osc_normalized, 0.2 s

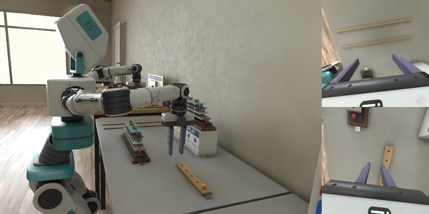R 425 -417 115, 0 1 -100, 100 -9 0, 39. L 469 269 179, 0 0 -100, 100 -9 0, 128. Base. Camera -3 -1174 477, 41 89 -20, 91 -41 4

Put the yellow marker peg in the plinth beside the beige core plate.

[0.092, -0.278, -0.048, 0.000, 0.000, 0.000, 0.40, 0.000, 0.000, 0.000, 0.000, 0.000, 0.000, -1.00, 0.000, 0.000, 0.000]
